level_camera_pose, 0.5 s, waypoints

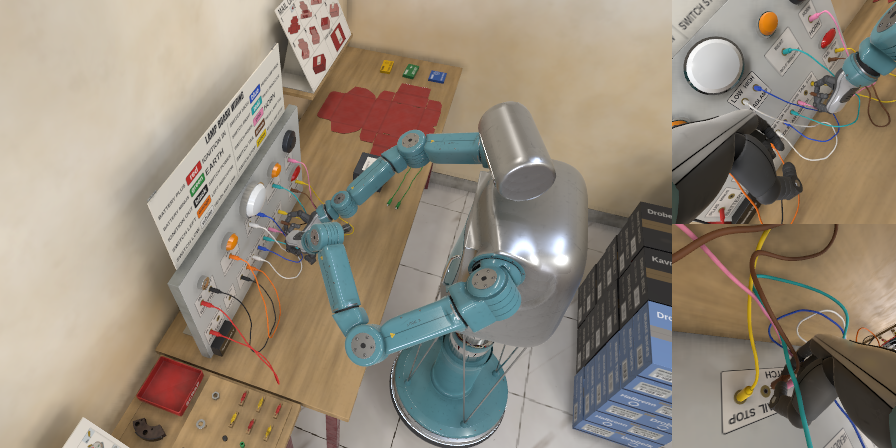R -168 1228 1027, -94 6 33, -19 71 -68, 1, tips 18 35 106, 19 56 108, 7 45 63. L -95 1135 822, -1 100 0, 80 1 -60, 12, tips 18 -28 107, 17 -66 108, 6 -43 74. Base. Camera 1329, 0 77 64, 100 0 0
R458807507406506533481571432001t500500500i500500500m500500500 L476784455499600500580501440012t500500500i500500500m500500500 B500500500

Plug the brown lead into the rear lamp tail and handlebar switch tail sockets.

R455807507406506533481571432000t502519488i504481487 L476784455500600500579500439013i500500499m500499500 B499500500
